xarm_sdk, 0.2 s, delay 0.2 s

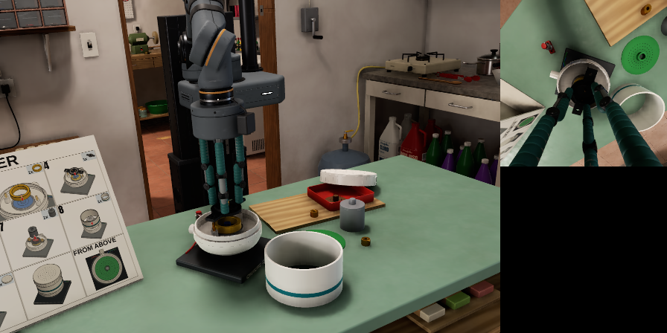R 590 -245 128, 0 0 -100, -3 100 0, 45. Camera 1381 -589 499, -84 43 -33, 47 88 -6
arm.set_servo_cartesian([589.6, -245.2, 127.5, 179.9, 0.0, -178.2])
arm.set_gripper_position(297)

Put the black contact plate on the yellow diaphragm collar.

arm.set_servo_cartesian([588.7, -245.2, 125.7, 180.0, 0.1, -178.3])
arm.set_gripper_position(229)
